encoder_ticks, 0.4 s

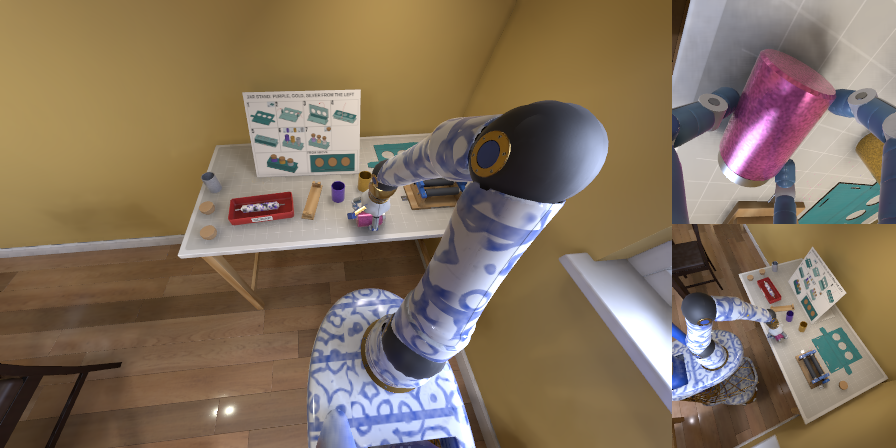R joints 36 16 38 129 -23 24 20, 469 -10 36, 28 1 -96, 96 0 28, 72, tips 0 -45 147, 37 22 147, -38 23 147. Torso joints 449. Base. Camera 12 145 643, 58 -5 -82, -9 -100 0
2460,2229,2480,3516,1781,2316,2272,72,0,-45,147,37,22,147,-38,23,147,449,0,0,2048

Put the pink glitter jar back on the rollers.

2461,2229,2481,3515,1782,2317,2272,54,0,-36,145,31,17,145,-30,15,145,449,0,0,2048
